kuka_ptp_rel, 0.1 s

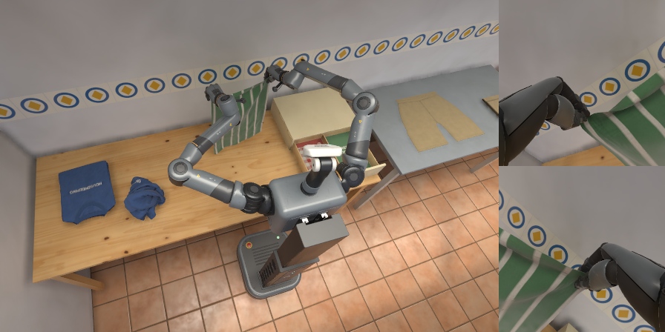R joints 128 53 -124 78 -82 24 -136, 726 -62 1337, 38 9 -92, 89 22 39, 0, tips 17 40 125, 24 55 126, 6 55 127, -13 48 121. L joints 75 81 -63 120 41 -72 79, 656 241 1344, 41 10 -91, -88 -22 -42, 0, tips 13 -43 123, 23 -45 123, 6 -52 126, -13 -48 121. Torso joints 807. Base. Camera -298 420 2379, 45 -20 -87, -28 -96 8

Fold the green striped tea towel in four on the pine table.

R: PTP_REL {A1 -0.58, A2 0.61, A3 0.07, A4 1.28, A5 -1.23, A6 0.10, A7 1.02}
L: PTP_REL {A1 -0.79, A2 0.36, A3 -0.37, A4 1.01, A5 -0.02, A6 -0.10, A7 0.51}
L: GRIP(0.1)
